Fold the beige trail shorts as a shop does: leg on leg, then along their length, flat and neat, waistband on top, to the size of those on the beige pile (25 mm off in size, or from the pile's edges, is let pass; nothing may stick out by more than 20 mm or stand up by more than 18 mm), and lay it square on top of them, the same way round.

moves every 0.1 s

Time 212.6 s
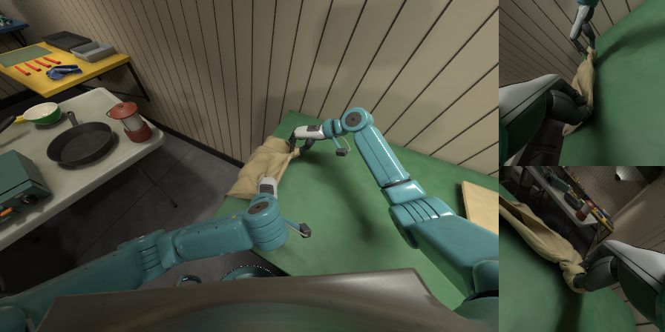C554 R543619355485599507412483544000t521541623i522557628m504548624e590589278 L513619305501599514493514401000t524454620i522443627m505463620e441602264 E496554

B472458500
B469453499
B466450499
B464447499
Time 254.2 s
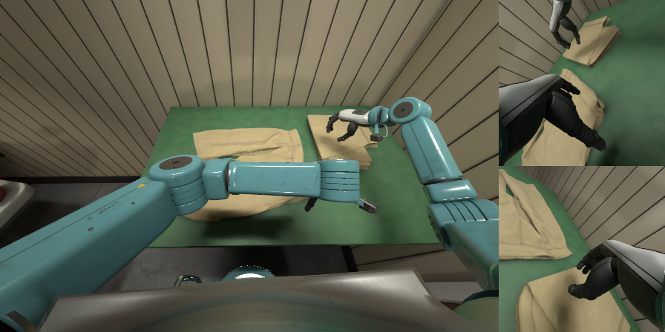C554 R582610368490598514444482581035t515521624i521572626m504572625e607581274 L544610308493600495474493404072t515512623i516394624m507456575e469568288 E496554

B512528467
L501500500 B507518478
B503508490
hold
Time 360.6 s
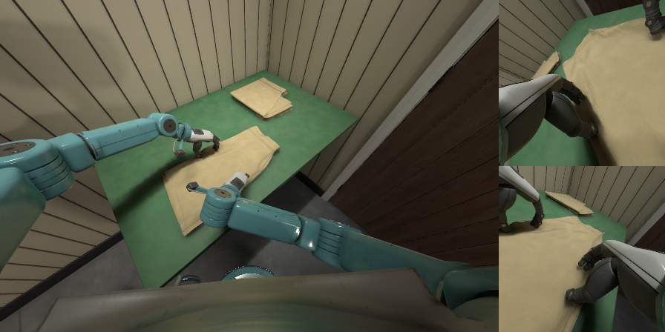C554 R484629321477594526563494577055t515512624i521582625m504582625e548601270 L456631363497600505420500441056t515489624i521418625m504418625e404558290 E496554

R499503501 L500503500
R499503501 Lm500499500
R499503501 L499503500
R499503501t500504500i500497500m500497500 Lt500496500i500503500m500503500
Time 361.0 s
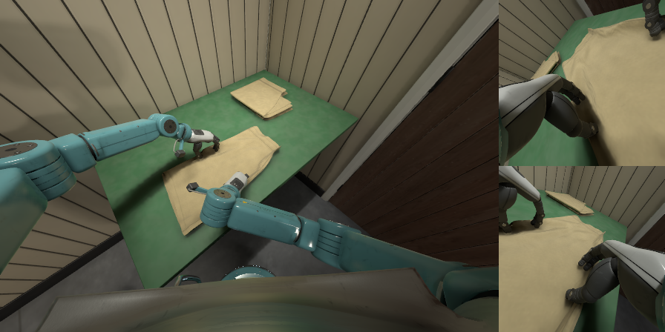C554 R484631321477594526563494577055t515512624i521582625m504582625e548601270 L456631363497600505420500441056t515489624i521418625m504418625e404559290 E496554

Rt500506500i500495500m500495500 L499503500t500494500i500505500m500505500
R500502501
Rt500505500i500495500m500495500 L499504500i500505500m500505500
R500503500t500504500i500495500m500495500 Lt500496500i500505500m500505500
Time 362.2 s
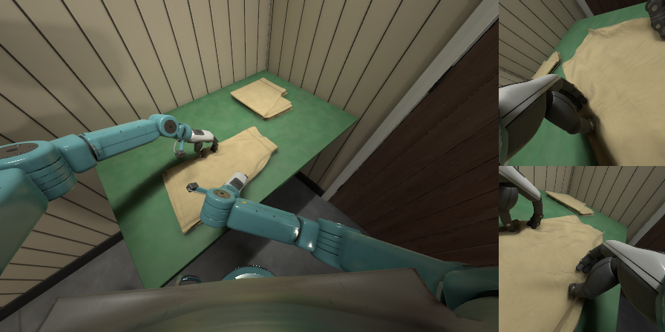C554 R484631321477594526563494577031t515524625i521567625m504574625e548601270 L456631363497600505420501440035t515480625i521430626m504432626e404559290 E496554

Rt500505499i500496500m500496500 Lt500494500i500507500m500506500
Ri500496500m500496500 Lt500494499i500507499m500506499
Rt500504500i500496500m500496500 Lt500493499i500508499m500506499
Ri500496500 Lt500493499i500508499m500506499
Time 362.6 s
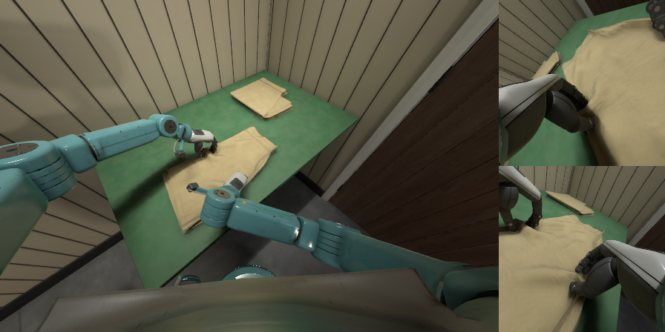C554 R484631321477594526563494577024t516527624i521562625m504571625e548601270 L456632363497600505420501440024t515476625i521436626m504438626e404559290 E496554

Rt500503500i500496500m500501500 Lm500505500
Rt500504500i500495500 Lt500495500i500506500m500505500
R499504500t499505500i500495500 Lt500494500i500501500m500505500
Ri500495500 Lm500506500
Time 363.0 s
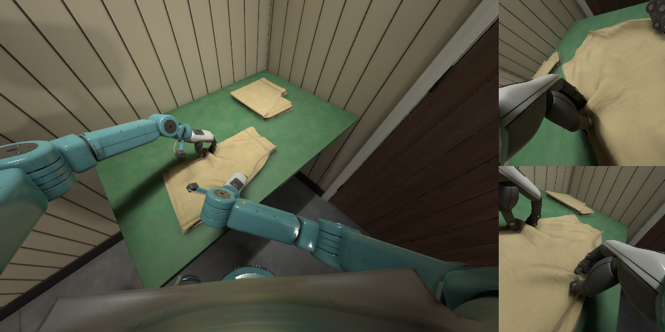C554 R484631321477594526563494577020t516529625i521557625m505572624e548601270 L456631364498600505420501440018t515474625i521440626m504442626e404559290 E496554

R500503500t499506500i500495500m499502501 Lt500498499m500507499
Rt499506500i500495500 Lt500496499i500503499m500503499
Rt499507500i500494500 Lt501484496i500510497m500506497
Rt499508499i500494499m500501501 L498504499t503472491i499518494m500509495
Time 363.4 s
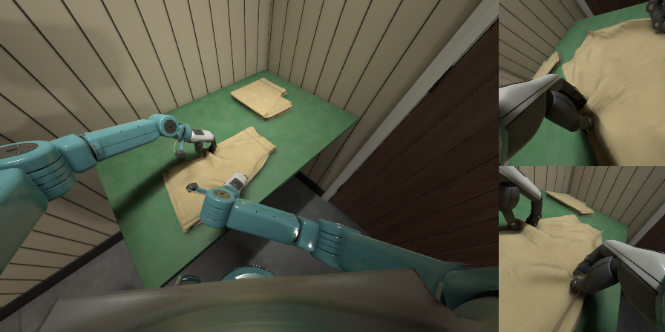C554 R484631321477594526563494577015t516533626i521553626m504573625e548601270 L456631363497600505420501441015t515473625i521441625m504444626e404559290 E496554

Rt499509499i500494499 Lt504464485i499522490m501512493
Rt499509499 Lt503470487
Rt500508497i499494498m500499500 Li500518492
Rt501522492i498486494m500493499 Li503517493m500508496
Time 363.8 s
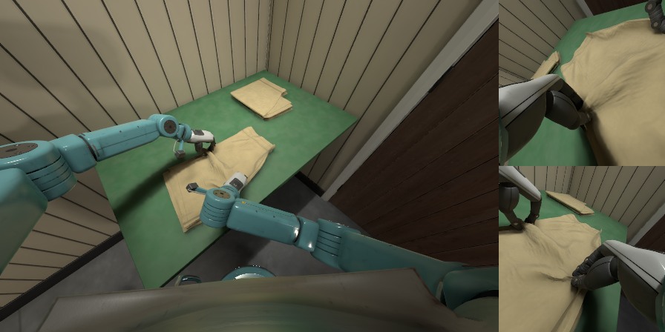C554 R484631321477594526563494577011t516536626i522550626m504573625e548602270 L456632363497600505420500441003t516465623i517446624m505448624e404559290 E496554

Rt503533485i496479490m500489498 Lt503472487i503517492m500509496
Rt504536482i495477488m500489497 L500504500i501518492
Rt504534483i493479489 Lt502471487i501519491m500510495
Rm500494498
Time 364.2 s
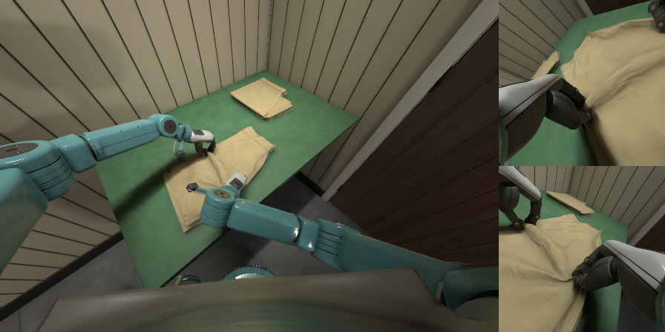C554 R484631321477594526563494578001t512541624i522549625m504565623e548601270 L456631363497600505420501440003t518465623i523446624m505448624e404559290 E496554

Ri496477488m500496499 Lt501470487
R501504500 Lm501510495
hold
hold
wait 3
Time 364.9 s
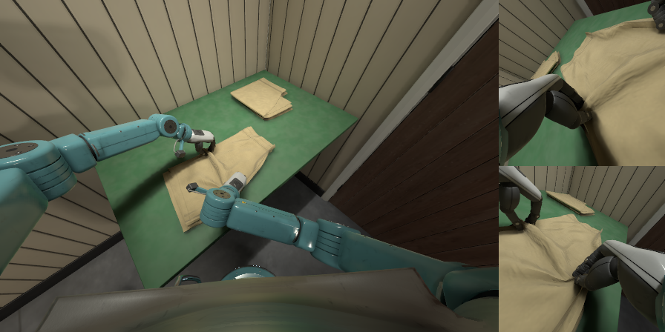C554 R483631322477594526563494578000t512542624i521550625m504564623e548602270 L456632363497600505420500441003t516464623i518446624m504448624e404559290 E496554

R501500500 L499500501
R501496500 L499496500
R501493501e501497505 L499493500
R501491500e501496508 L500491500500499500500i502520491
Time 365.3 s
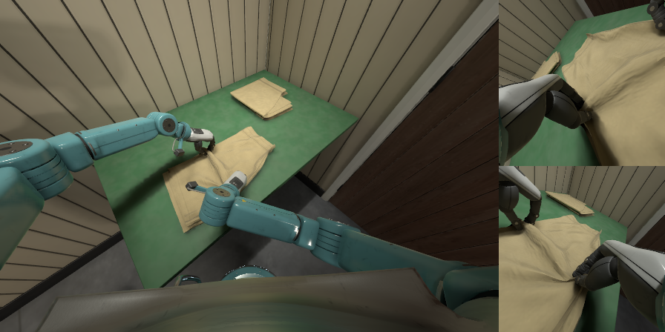C554 R484629321477594526563494578000t511542623i521549625m504564623e548601270 L456629363497600504420500440003t516464624i518446624m504448625e403558290 E496554

R500490500e500496506 L500491501
R500491500e499497504 L500491501m500511495
R500490500e499496506 L500490500t503470486
R500491500e500496507 L500490500
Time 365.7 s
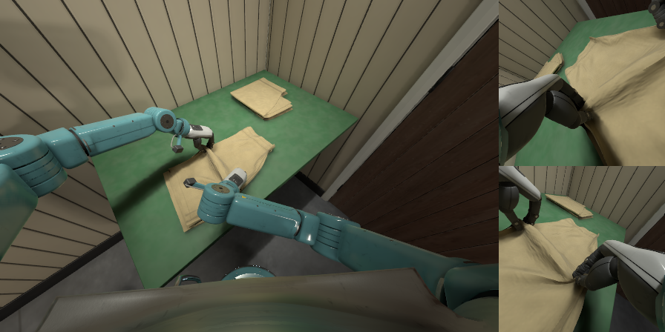C554 R484625321477594526563494577000t510543623i521549625m504564623e548600273 L456625363497600504420500440002t516464624i519446625m502449625e402555290 E496554

R500491500e500496506 L500490500t503469486i501520491m502511495
R500492500 L500491500
R500494500 L499495500
Lt502468485i500521490
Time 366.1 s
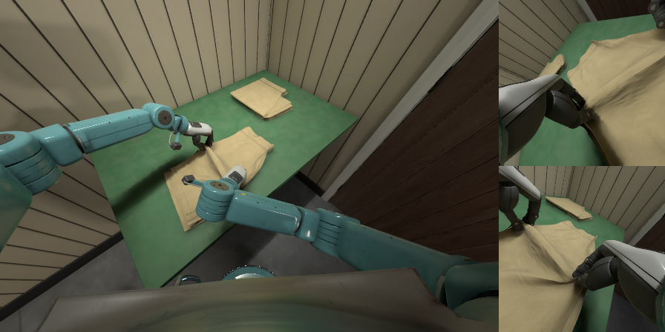C554 R484622321477594526563494577000t509544623i521549625m504564623e548598275 L456623363497600504420500440002t517465624i520446625m502450625e401554290 E496554

R500500500 Lm503511494
hold
Li499521490
hold
hold
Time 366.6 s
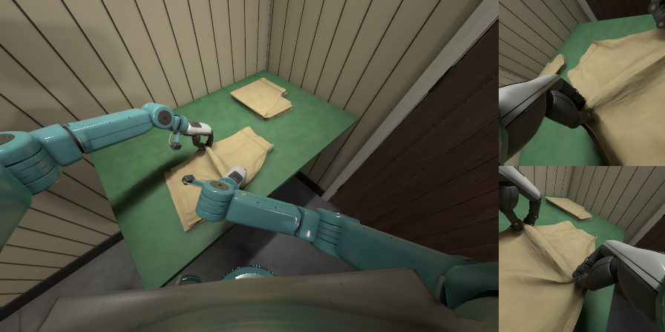C554 R484622321477594526563494577000t509544623i521549625m504564623e548598275 L456623363497600504420500440002t518465624i521447625m505449625e401554290 E496554

R500496500501500499500 L500496500501500499500
R500492499503500498500e498495508 L500491500501500498500
R499489499503500497500 L500489500502500497500
R500489500503501497500 L500489500502500497500
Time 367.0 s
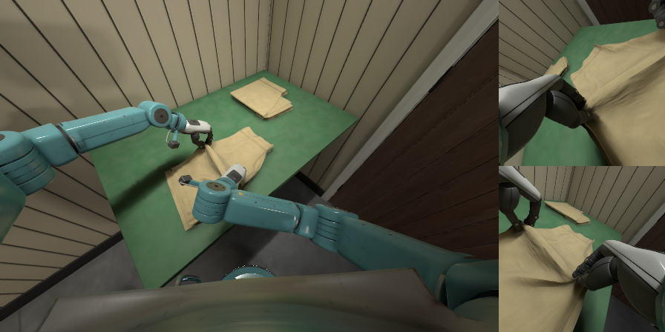C554 R484619321480594529563489577000t509544623i521549625m504564623e547597277 L456619363500600507420504440002t518465624i521447625m505449625e399553289 E496554

R499490500503500498500e493503493 L499489500502500497500
R499490500503500498500t510528486e491508485 L499489500502500497500
R500490499502500497500e490507485 L499490499502500497500
R500491499502500497500e491504489 L499491500502500497500
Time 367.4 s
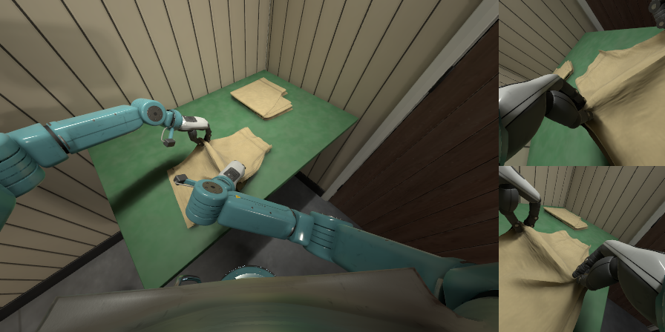C554 R484614321483593532562484577000t509545622i521549625m504564623e543599273 L456615363504599510420509440002t518465624i521447625m505449625e396552287 E496554

R500494500e495502494 L500494500
R500498500501500500500
R500500500501500500500 L500499500
hold
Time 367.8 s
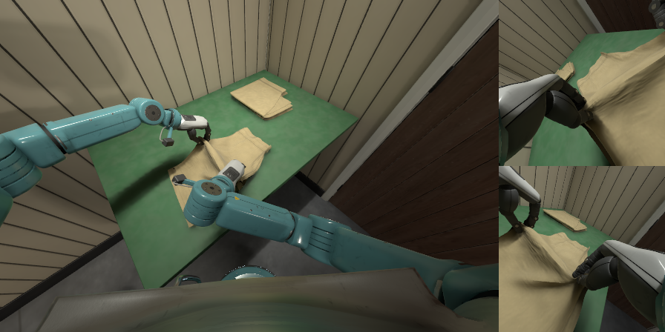C554 R484614321484593534562483576000t508545622i521549625m504565623e542599271 L456614363505599510421510440002t518465624i521447625m505449625e396552287 E496554

hold
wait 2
R501498500 L500499500
R501493502501500499500e498500499 L500493501502499498500
R501486503503499498500e495500497 L500486503505497497500
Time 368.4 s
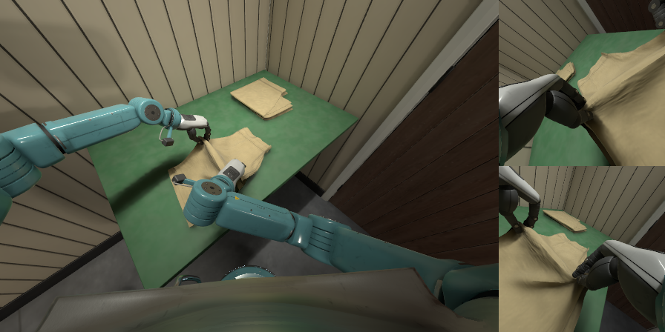C554 R484612322485593534562482576000t508545622i521549625m504565623e542599271 L456613363506599511421512440002t518465624i521447625m505449625e395551286 E496554

R501483504503499498500e495500497 L501482504506497496500
R502483505503499498500e495499499 L502482505506497496500
R502483507503499498500e496499501 L501483506506497496500
R502483507504499498500e497498503 L501483506506497496500
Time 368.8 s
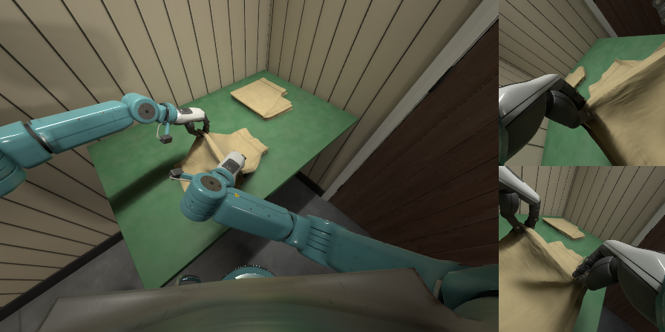C554 R485605324487591538560477576000t508545622i521549625m504565623e540599271 L457605366511597520425522438002t518465624i521447625m505449625e392549285 E496554

R503482507504499498500e498497504 L501482506507497496500
R503482508503499498500e498496505 L502482507507498496500
R503483509503499498500 L502483508506498496500
R503483510503499498500 L502484509506497496500
